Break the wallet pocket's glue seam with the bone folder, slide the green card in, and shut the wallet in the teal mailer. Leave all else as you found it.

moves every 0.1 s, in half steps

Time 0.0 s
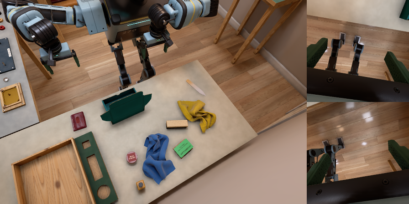C562 R412674379500600501409500459110e359639431 L517670405500600500409500459110e579628449

hold
R500494500 L500494500e502510493
R500480500e500478503 L499480501e502522482
R500462500e500460506 L500462500e497520477
R500450500499500499500e503448509 L501452501499500499500e492510480
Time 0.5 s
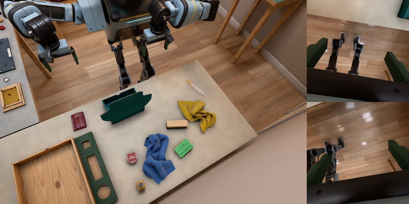C562 R412668379500600501409500459110e359634431 L516664405500600500409500460110e579631446

R499448501e503446509 L501450501e490504484
R499452501e503446506 L500454500e487498487
R500460500e503448503 L500460500e487496490
R501474499501500501500e500456500 L501474499e490502490
Re500476497 L501492499501500501500e492512491
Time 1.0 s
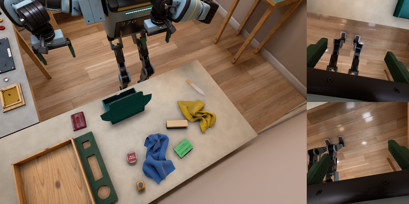C562 R412657379500600501409500459110e359620433 L517653405500600499409500460110e576631443

L500504497
hold
R500498500
hold
hold
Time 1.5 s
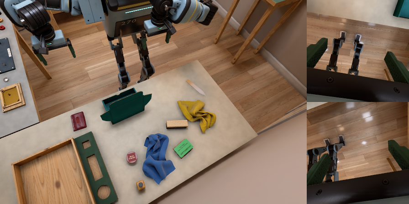C562 R412658379500600501409500459110e359620433 L517654405499600500408499460110e576633442

B503496501
B507490503
B512483504
L497500494501500499500 B517476506
B520471507
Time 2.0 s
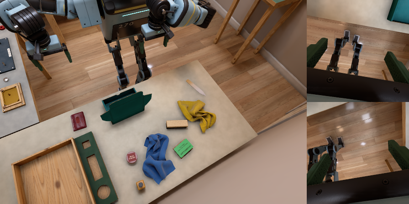C562 R409657370500600501409500457110e356620424 L513654397500600500409500458110e572633436

L499500499 B522468508
B523467508
B523468508
B522470507
B519473507
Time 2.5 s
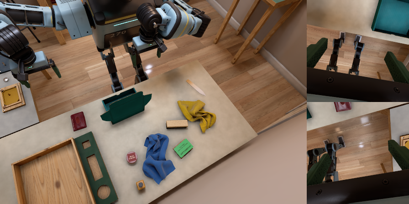C562 R402658349500600501411500455110e348620402 L505654379500600500410500456110e564633420

B515478506
B510485504
B505492501
hold
hold
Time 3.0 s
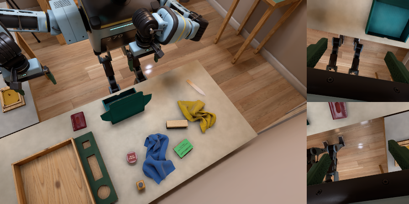C562 R400658343500600501411500454110e345620393 L503654374500600500411500455110e560633414

hold
hold
hold
hold
hold
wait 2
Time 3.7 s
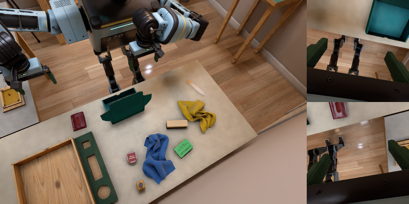C562 R400658343500600501411500454110e345620393 L503654374500600500411500455110e560633414

R497502500501498499500
R496504501501494499500
R496508501501492496500e494510503
R494510503503488494500e493512504
R491512503503486494500e491514506
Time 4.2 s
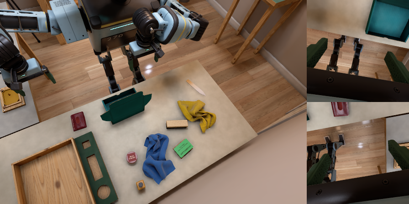C562 R399659343503600503415504448110e343622394 L503654374500600500411500455110e560633414

R491514503504484493500e490520504
R493518504504480490500e490522504
R496522504504476490500e489528503
R496522504504472490500e490532498
R499526504504468487500e492534497
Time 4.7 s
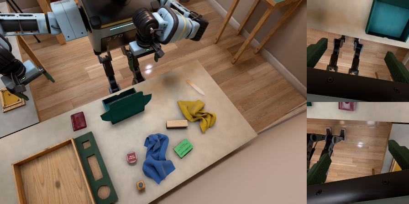C562 R397665344511599509429514431110e341629394 L503654374500600500411500455110e560633414

R501526504503466486500e492536497
R508530506504462485500e493540493
R513530504503460483500e497540489
R518530504503456483500e499540487
R523528506500452483500e502538484
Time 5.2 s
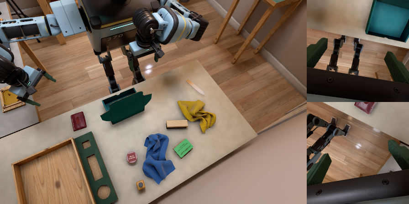C562 R401673346522596518463525410110e339639392 L503654374500600500411500455110e560633414

R528528506499450482500e506540477
R532526505499446482500e510538473
R538526505497444480500e515532469
R541524505497442480500e517532469
R542518506495440480500e520528466
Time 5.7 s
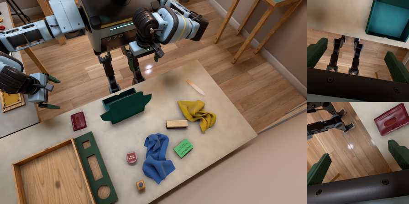C562 R410679347527592529517525405110e342649385 L503654374500600500411500455110e560633414

R545514506493438482500
R547512508493438482500
R545510506492438483500e529518461
R542506506490440484500e526482466
R544500508490434484500e526466466
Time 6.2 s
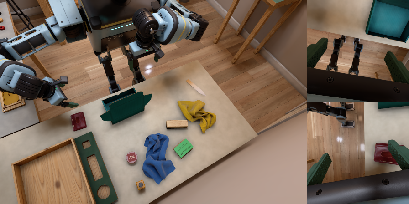C562 R421682349523590537567513427110e350654375 L503654374500600500411500455110e560633414

R544498508489430486500e530466465
R540500506490432487500e534472464
R532496505490440490500e532474469
R525496506493448493500e530476474
R521494505493448496500e529472475
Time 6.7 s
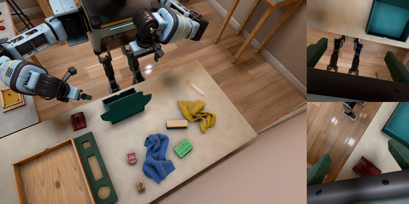C562 R430681350510591539597500474110e358647367 L503654374500600500411500455110e560632414

R517494503493452496500
R514494500494456497500
R510492499496460499500
R506490500494464500500
R503492500494468500500e513436502 Le501500499
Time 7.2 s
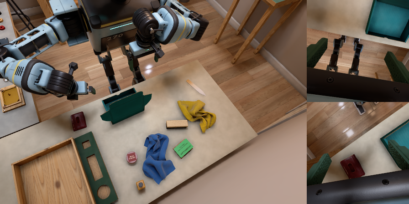C562 R433679350497593536599498513110e365644361 L503654374500600500411500455110e560632414

R501492499497472500500e511424506
R500490497497472500500e513440504
R499494499499478501500e511472500
R497494497499484501500
R497496497499488501500e506486500
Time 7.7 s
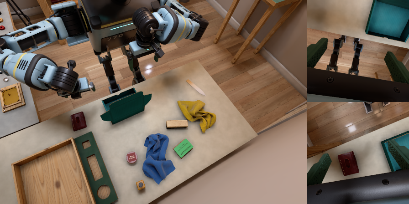C562 R433677350489594533595499532110e368632362 L503654374500600500411500455110e560633414

R499496499499490501500
R500498500499494501500
R500500500
hold
hold
R499508493500500500475
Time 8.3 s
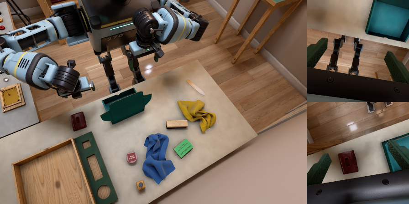C562 R433677350487594532593500536110e369630362 L503654374500600500411500455110e560633414

R496516482
R493530467
R491544456e507510493
R488556445e510514490
R487562435e513518487
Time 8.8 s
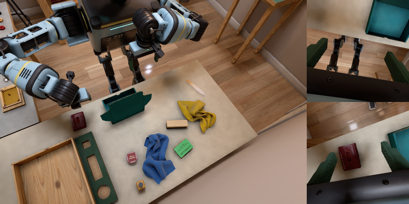C562 R431686340488594532593500536085e370633360 L503654374500600500411500455110e560633414

R487564432e520520483
R487564432e523518483
R487560440
R489548449
R493536465
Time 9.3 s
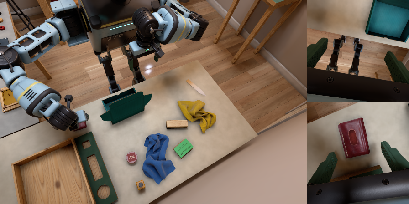C562 R427702324488594533593500536085e376639356 L503654374500600500411500455110e560633414

R496522476
R497510489
hold
hold
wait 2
R500508506500498500500
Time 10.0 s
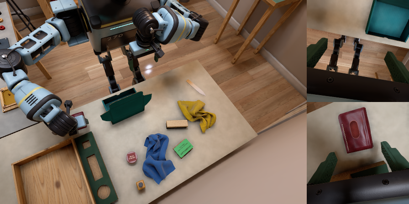C562 R427705321488594532593500536085e378640355 L503654374500600500411500455110e560633414

R498516510
R496528515
R496536518
R494536517500498500500
R496532513
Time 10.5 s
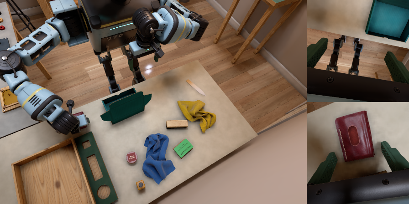C562 R426712324487594532593500537085e375643355 L503654374500600500411500455110e560633414

R497524508e494502503
R499514504
hold
R500502500
R500502500499500499467
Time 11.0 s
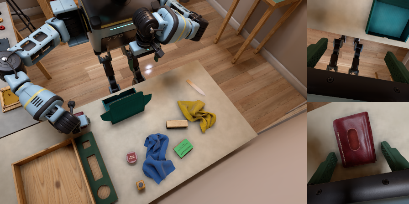C562 R425716326487594532593500538085e375643356 L503654374500600500411500455110e560633414

hold
R500500500500500500500
hold
hold
hold
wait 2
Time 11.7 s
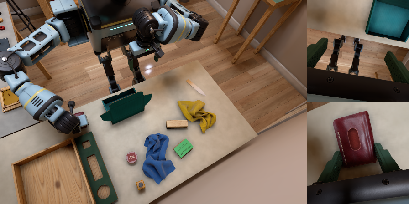C562 R425716326488594531593500538062e375643356 L503654374500600500411500455110e560633414

R500490500 L510506502499498499460e517492512
R500476500 L524516505497498497460e532484522
R501458501 L541526508494496497460e548482532
R504442504500502500500 L556536512494494497460e560478545
R514424503500506500500 L573546515493492496472e570474558
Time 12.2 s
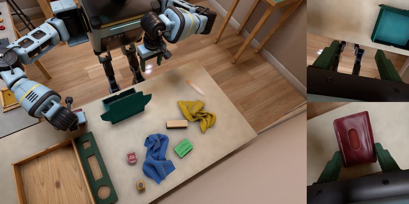C562 R426706326488594531593500536062e374640357 L513661376503600496413501451070e570629420

R521414507501508501500 L586554517492492494500e575490563
R535404508500512500500 L589554517490492493500e568506559
R545408512500514500500 L589560517490492493500
R549404513501518499500e527460496 L589558517490490493500
R551404515503518500500e531456498 L589556517490490493500
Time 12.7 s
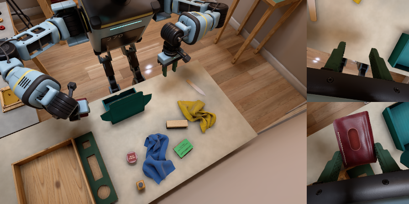C562 R436680329492594533597499524062e378631357 L537676380509599488417501444046e588632436

R554406515501518501500e538456496 L587556518490490493500
R554406515500518500500e538456499 L590560518490492493500
R556406515500520500500 L590556518490492493500
R558412516501520499500 L590558518490490493500
R565426518501518499500 L589558517490490493500
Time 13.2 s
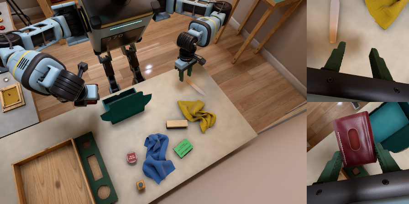C562 R452656333498594534600499506062e388620356 L561692385517596480422500437046e601642454

R575444519500518500500e554466501 L586556517493490493500
R587464524500518500500e562466501 L578550517493492493500
R597482525500518500500e568476498 L568542515492494494500
R603494525500520500500e572486497 L549530511494496497500
R607498527501520499500e574488501 L530518505497496497500
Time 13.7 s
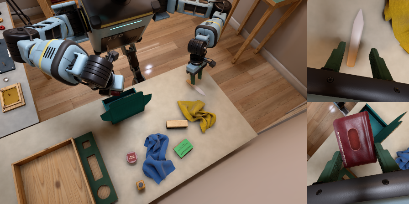C562 R477649339504594534599500489062e406613356 L579703389522594475426500433046e606648468

R607500527501518499500e579490504 L513510502
R606500526500518500500e581492508
R607502527499518499500e580494511
R607508527499520499500e580498514 L500500500e501508501
R600520525501520499500e578506514
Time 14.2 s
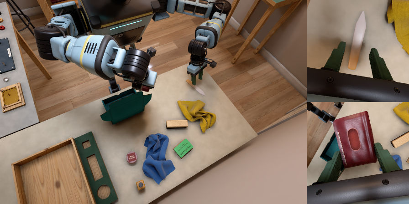C562 R506650346510594533596500471062e428611358 L580704389523594475426500432046e606650469

R593534524501518499500e571514512
R587550521499518499500e562522509
R580562519499518499500e558526508
R579570518500520500500
R576574518500520500500
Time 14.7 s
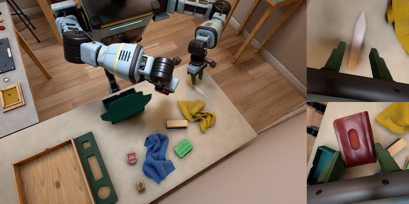C562 R529666352515594531589500455062e446617361 L580704389523594475426500432046e606650469

R566568516500516500500
R558558514500514497500
R542540509500510497500e531518512
R527524507500506500500
R511510503
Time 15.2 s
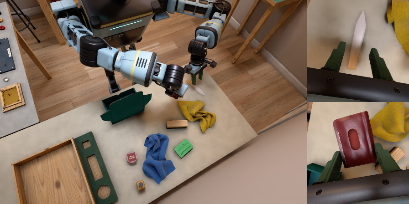C562 R541677355518594529585500447062e457624364 L580704389523594475426500432046e606650469

hold
L500500500
hold
hold
hold
L501510499
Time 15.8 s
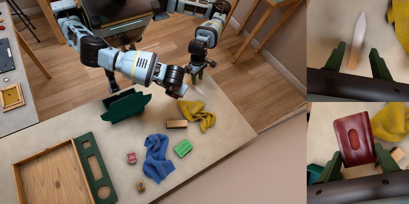C562 R541678355518594529585500447062e457625364 L580704389523594475426500432046e606650469

R500500500 L503520497
L506532494
L507540490
L507542490
L507534490
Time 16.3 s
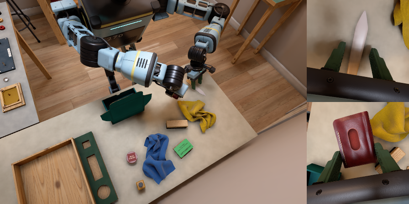C562 R541678355518594529585500447062e457625364 L581714387523594475426500432046e606654468

L506524494
L504516496
hold
hold
L500500500499500499500
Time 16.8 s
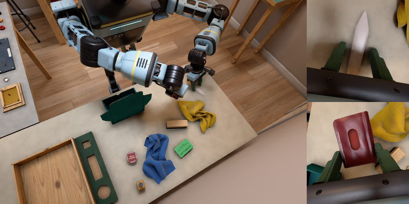C562 R541678355518594529585500447062e457625364 L582717386523594475426500432046e606656467

L500500500499500499460
L500500500500500500460
L500500500500500500462
hold
hold
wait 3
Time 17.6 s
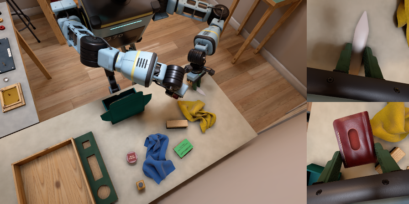C562 R541678355518594529585500447062e457625364 L582717386524594475426500432023e606656467

L500488500
L500476500
L499458501499502501500e501478504
L497446503500506500500e501470504
L494436503500514500500
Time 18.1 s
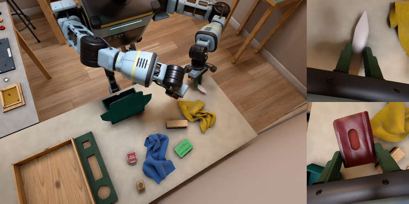C562 R541678355518594529585500447062e457625364 L582708386523594474425500434023e606652468

L489438503501524501500
L484444504501536501500
L479452507500546500500
L476458507500552500500
L474460508500556500500
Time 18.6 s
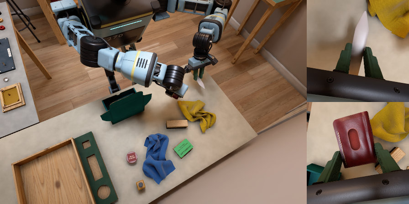C562 R541678355518594529585500447062e457625364 L577694388512594468407500464023e607647473

L474460508500556500500e503486520
L474460511501556499500e501482516
L473462512503558500500
L472460511501558501500
L473462510500556500500
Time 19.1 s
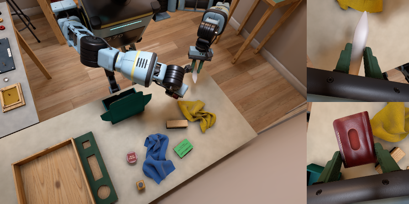C562 R541678355518594529585500447062e457625364 L570683391494594466401500516023e607644477

L474464508500552500500
L475468500500546500500
L473476490501536499500
L475486480501524499500
L478492477500512500500e495486472
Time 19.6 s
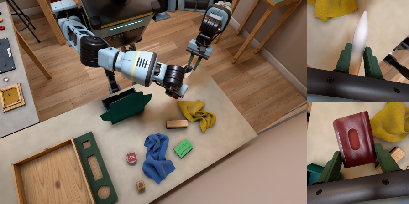C562 R541678355518594529585500447062e457625364 L563676389483594471414501552023e607642472

L485496479e495490480
L490498484500502500500
L494500491
hold
L500500500
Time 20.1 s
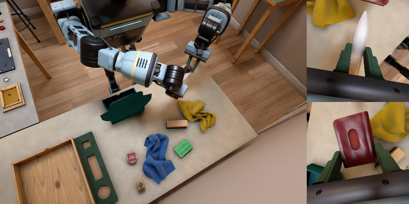C562 R541678355518594529585500447062e457625364 L561675386482594471416500554023e606641468

hold
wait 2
L497500497
L493500493
L487502487501498501500
L485502484
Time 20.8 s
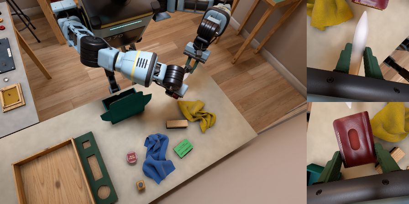C562 R541678355518594529585500447062e457625364 L559676384482594472415499553023e605641466

L485502484
L489500486
L493500490
L497500494
hold
L499500499
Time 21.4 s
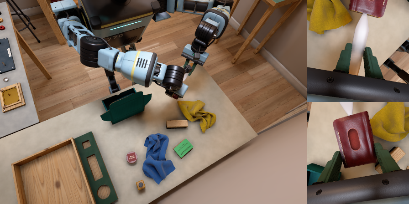C562 R541678355518594529585500447062e457625364 L557676381482594472415499553023e604640463

hold
hold
R501500501501500499506 L497500494
L494500491
L492500489497500497500
L492500486496500493500
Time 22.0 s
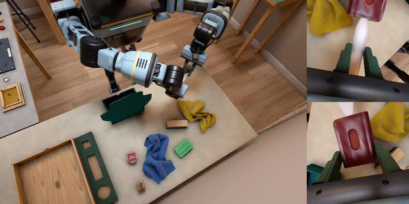C562 R541678355519594529584500446062e457625364 L555676380483594471415501553023e603640461

L493498487490500487500
R500498503500500500500 L496498490486498480500
L496498493483498474500
L496498493482500473500
L496498493483502474500
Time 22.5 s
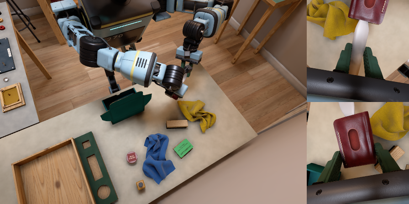C562 R540677354519594528584499446062e457625364 L555676378503591460418525551023e602638459

R503502506501498499490 L496498493483502477500
L496498496487500484500e497490497
L497498497493500493500
R503500509503500500500 L497498497499502501500
L499500499503502509500
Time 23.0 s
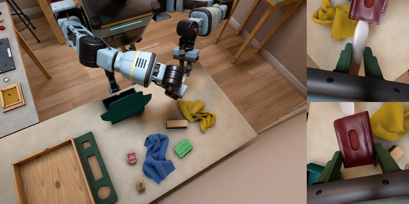C562 R540678354519594528584499446061e457625363 L554676378510589455420534550023e602636458

L499502501507502518500
L499502504512500524500
L498502507517500529500
L498502510518500530500
L497502511515500524500
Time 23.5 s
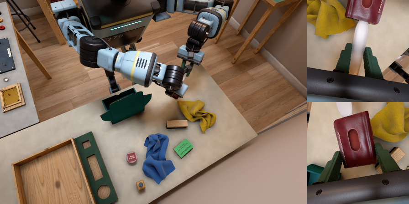C562 R541678355519594529584500446061e457625364 L554676380489594467415508552023e603639460

L496502510512500519500
L491502511508500511500
L489500511503500506500
L489500511
L489500508e500492503
